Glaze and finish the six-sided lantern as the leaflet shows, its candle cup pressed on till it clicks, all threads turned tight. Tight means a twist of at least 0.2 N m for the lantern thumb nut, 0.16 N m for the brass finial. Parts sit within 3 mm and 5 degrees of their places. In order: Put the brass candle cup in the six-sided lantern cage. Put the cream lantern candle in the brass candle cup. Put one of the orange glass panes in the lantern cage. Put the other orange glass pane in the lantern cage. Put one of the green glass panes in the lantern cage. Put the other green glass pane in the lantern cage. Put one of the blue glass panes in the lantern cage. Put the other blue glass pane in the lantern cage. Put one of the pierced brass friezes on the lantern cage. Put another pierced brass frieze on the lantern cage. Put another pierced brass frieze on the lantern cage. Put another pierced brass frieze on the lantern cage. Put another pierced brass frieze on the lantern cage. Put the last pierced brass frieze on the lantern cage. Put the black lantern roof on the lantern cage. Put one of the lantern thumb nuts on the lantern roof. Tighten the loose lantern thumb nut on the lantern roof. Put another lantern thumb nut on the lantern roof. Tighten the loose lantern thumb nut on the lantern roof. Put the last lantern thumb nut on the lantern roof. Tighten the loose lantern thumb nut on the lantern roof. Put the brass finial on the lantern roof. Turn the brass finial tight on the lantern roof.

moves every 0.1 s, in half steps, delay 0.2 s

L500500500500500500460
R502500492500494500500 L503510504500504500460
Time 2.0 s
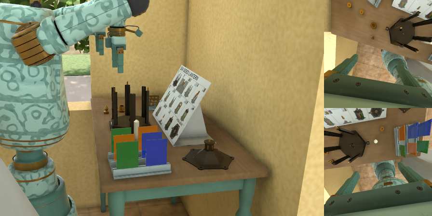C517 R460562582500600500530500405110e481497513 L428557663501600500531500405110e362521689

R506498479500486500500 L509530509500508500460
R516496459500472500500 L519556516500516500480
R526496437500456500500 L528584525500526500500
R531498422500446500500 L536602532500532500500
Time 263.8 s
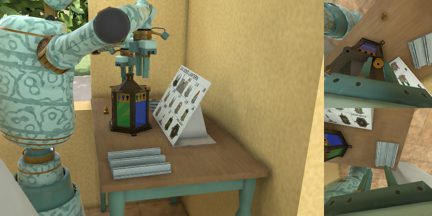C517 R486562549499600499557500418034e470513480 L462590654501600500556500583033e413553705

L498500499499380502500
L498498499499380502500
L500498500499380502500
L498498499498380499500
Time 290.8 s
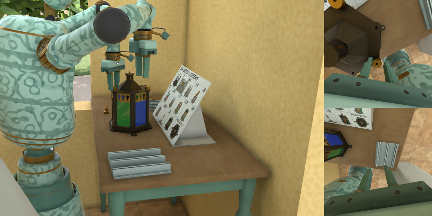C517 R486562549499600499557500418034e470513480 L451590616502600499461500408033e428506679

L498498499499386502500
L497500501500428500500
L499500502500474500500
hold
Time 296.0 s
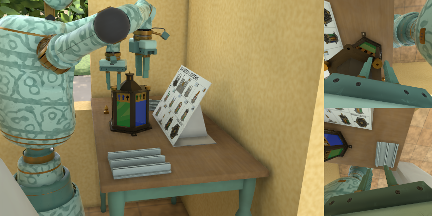C517 R486562549499600499557500418034e470513480 L451590617502600500400502495033e431517684

L497498501499380502500
L498498499499378502500
L498498499500380500500
L498500499500378500500
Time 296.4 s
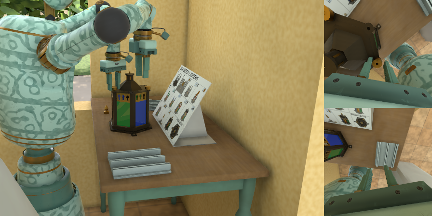C517 R486562549499600499557500418034e470513480 L451590617501600500441501419033e428506680

L498500499497378501500
L500498500497388501500
L499498502500428500500
hold
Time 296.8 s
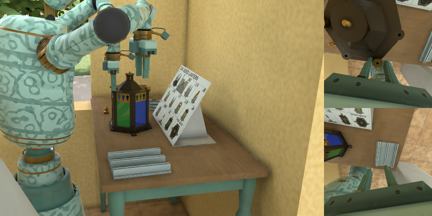C517 R486562549499600499557500418034e470513480 L451590616502600500527499404033e425496672

hold
hold
L498500499500550500467
L499500497500600500500
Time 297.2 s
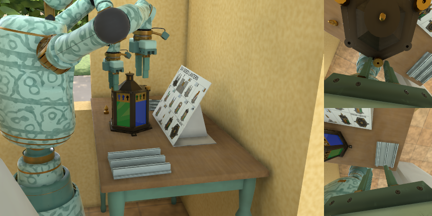C517 R486562549499600499557500418034e470513480 L451590617502600500556499417033e424492668

L501500498500622500500
L501500498500624500500
L502500496500624500500
L500500496499622497500
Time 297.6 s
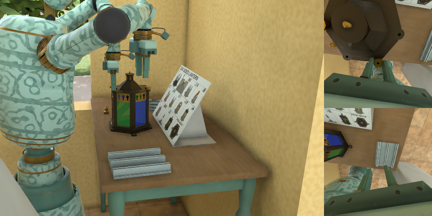C517 R486562549499600499557500418034e470513480 L451590617501600500502500400026e426499675

L501500494499622497500
L501500494501624498500
L499500493500624500500
L499500493498622499500
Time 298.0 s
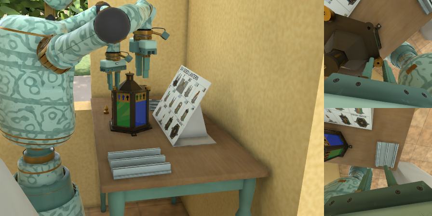C517 R486562549499600499557500418034e470513480 L451590617501600500423501436026e429510682

L499500493498624499500
L498500495501624498500
L498500495501622498500e509558510
L498500495500624500500
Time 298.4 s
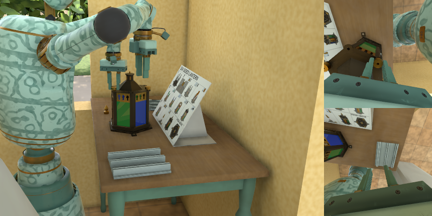C517 R486562549499600499557500418034e470513480 L451590617501600500402501520024e431521685

L498500495500624500500
L498500495498624499500
L498500495500624500500
L498500495501624498500
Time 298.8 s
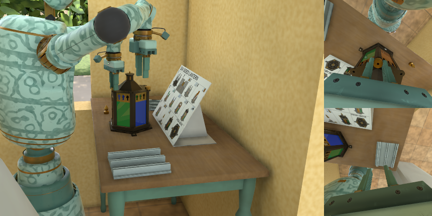C517 R486562549499600499557500418034e470513480 L451590617501600500454501589024e432532687

L498500495499622497500e503558499
L498500495501624498500
L498500495501624498500e501558492
L498500495500624500500
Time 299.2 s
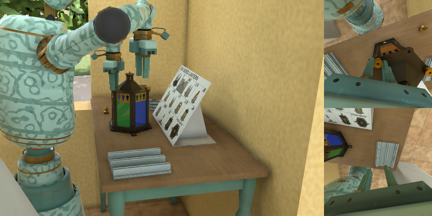C517 R486562549499600499557500418034e470513480 L451590617501600500541499591024e433542687

L500500496500624500500
L500500496499614497500e499552487
L500500496499574497500
hold
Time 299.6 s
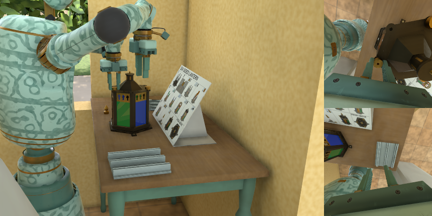C517 R486562549499600499557500418034e470513480 L451590617501600500597499525024e433553685

hold
hold
L500500500500500500500
hold
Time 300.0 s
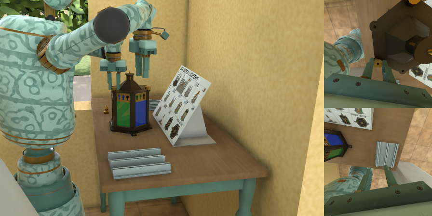C517 R486561549500600499557500418034e470513480 L451590617501600500600499493024e433557684

hold
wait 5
L500500500500492500510
L499498497498452499509
L499498497498406499500
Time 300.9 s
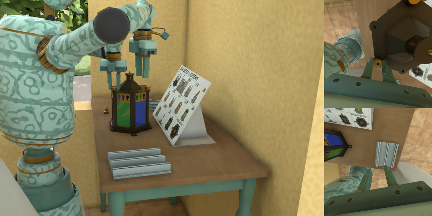C517 R486562549499600499557500418034e470513480 L451590617501600500600499493024e433557684

L499498497497382501500e500454511
L498498499497380501500
L498500499499380502500
L498500499499378502500e499452506
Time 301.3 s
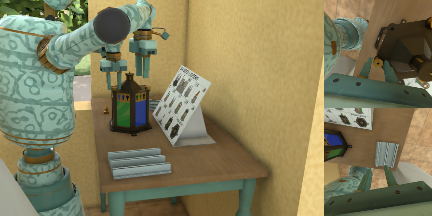C517 R486562549499600499557500418034e470513480 L451590617501600499588499548033e433550686

L500498500499378502500
L499498502499378502500
L499498502500378500500
L498498499500378500500e496454500
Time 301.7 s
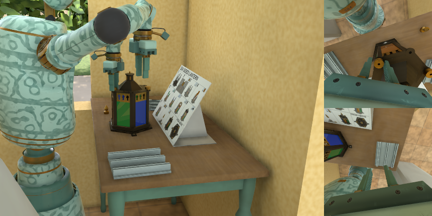C517 R486562549499600499557500418034e470514480 L451590617501600499518500598033e433540687

L498498499499378502500
L498500499499380502500
L498498499499380502500
L498498499499378502500
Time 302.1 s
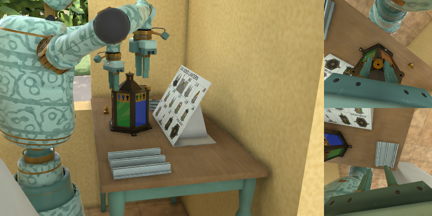C517 R486562549499600499557500418034e470514480 L451590617501600499434501575033e432529687

L500498500500380500500
L500500500500378500500
L498498499499378502500
L497498501499378502500
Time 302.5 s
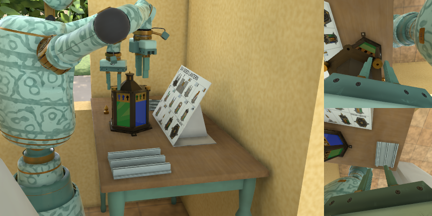C517 R486562549499600499557500418034e470514480 L451590617501600500400501496033e431518684

L497498501499378502500
L498500499499378502500
L500498500500380500500
L498498499500378500500
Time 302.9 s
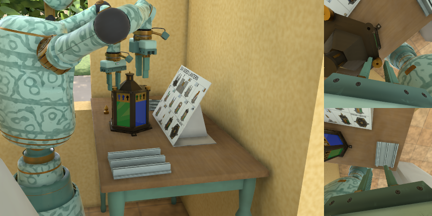C517 R486562549499600499557500418034e470514480 L451590617501600500441500419033e428506679

L497498501499378502500
L497500501499388502500
L500500500500428500500
L500498500500474500500
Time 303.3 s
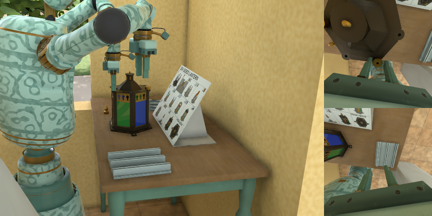C517 R486562549499600499557500418034e470514480 L451590617501600500526499403033e425495672

hold
hold
L498500499500550500467
L498500499501600498500
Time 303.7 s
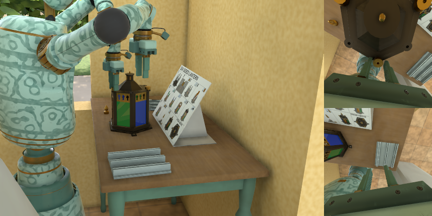C517 R486562549499600499557500418034e470514480 L451590617501600500556499417033e424492668

L498500499499622497500
L499500497498624499500
L499500497500624500500
L500500496500622500500
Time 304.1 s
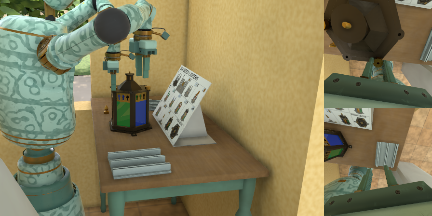C517 R486562549499600499557500418034e470514480 L451590617501600500502500400025e426499675

L500500496498622499500
L500500496498622499500
L501500494499624497500
L499500493499624497500
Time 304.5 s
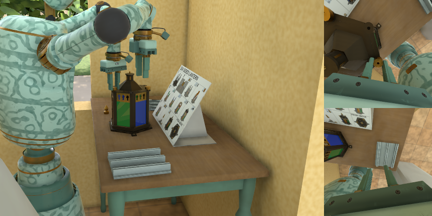C517 R486562549499600499557500418034e470514480 L451590617501600500423501436025e429510682

L499500493498624499500
L498500495500622500500
L497500497500622500500
L497500497500622500500
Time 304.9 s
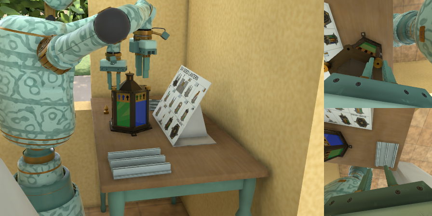C517 R486562549499600499557500418034e470514480 L451590617501600500402501521024e431521685

L497500497499624497500
L497500497499624497500e505560504
L497500497500622500500
L497500497500624500500
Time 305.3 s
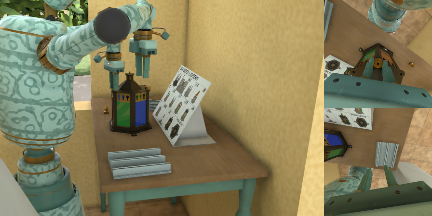C517 R486562549499600499557500418034e470514480 L451590617501600500455501589024e432531687

L498500495501624498500
L499500497499624497500e501558492
L499500497498622499500
L499500497499622497500
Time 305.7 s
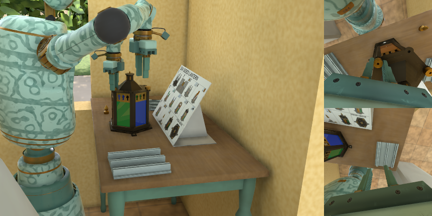C517 R486562549499600499557500418034e470514480 L451590617501600500541500591024e433542687

L499500497499622497500e499556487
L500500496501616498500
L500500496501576498500
hold
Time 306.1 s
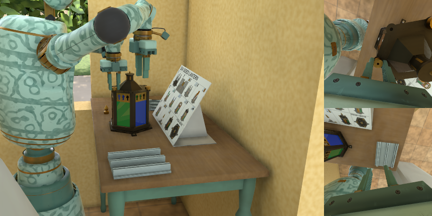C517 R486562549499600499557500418034e470513480 L451590617501600500597499526024e433553685

L499500497498506499500
hold
hold
L498500499500500500500
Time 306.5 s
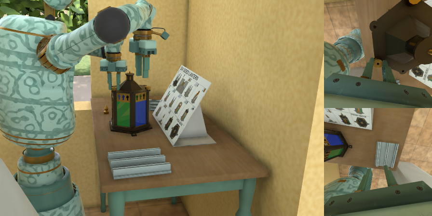C517 R486562549499600499557500418034e470513480 L451590617501600500600499493024e433557684

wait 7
L498500499500492500510
L499500497498450499509
L499498497498404499500
L499498497500382500500e501454512
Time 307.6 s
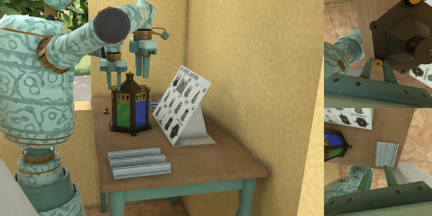C517 R486562549499600499557500418034e470513480 L451590617501600500600499494034e433556684

L500498500499378502500
L500498500497380501500
L500498500498380499500
L498498499500378500500
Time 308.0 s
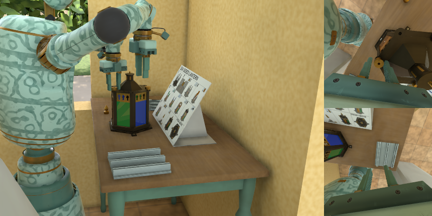C517 R486562549499600499557500418034e470513480 L451590617501600500575499566033e433547686

L498498499499378502500e497454501
L500498500499380502500
L499500502499380502500
L497500501499378502500
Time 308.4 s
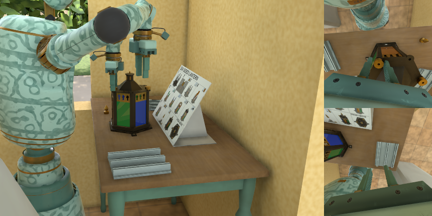C517 R486562549499600499557500418034e470513480 L451590616501600500495500600033e433536687

L498498499500378500500
L498498499500380500500
L498498499499378502500
L498498499497378501500
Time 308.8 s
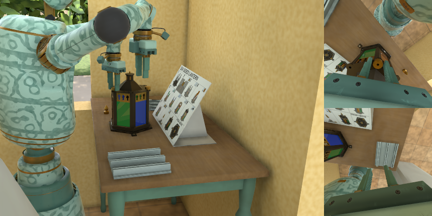C517 R486562549499600499557500418034e470513480 L451590617501600500419501559033e432525686

L500498500499378502500e493458486
L499500502499380502500
L500500500499378502500
L498498499500378500500
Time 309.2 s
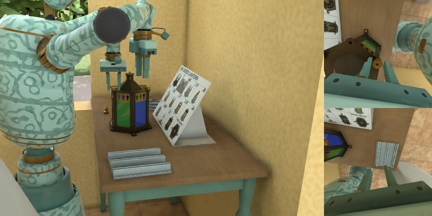C517 R486562549499600499557500418034e470513480 L451590617501600499403501474033e430515683

L498498499500380500500
L497498501499380502500
L497498501499380502500
L498498499499378502500
